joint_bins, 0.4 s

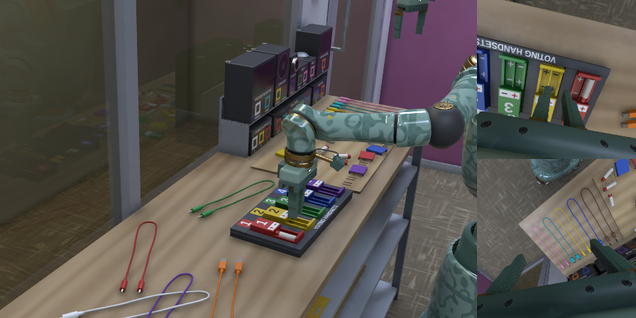R joints 140 38 -105 99 -99 117 -151, 479 -184 1110, 0 0 -100, 19 98 0, 110. L joints 122 103 -114 77 118 -102 18, 308 698 861, 0 1 -100, -18 98 1, 20. Torso joints 244. Base. Camera -379 1810 1555, 56 -73 -40, -78 -62 4

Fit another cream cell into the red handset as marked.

128 128 128 128 128 128 128 255 121 127 128 207 122 129 208 55 128 128 128 128
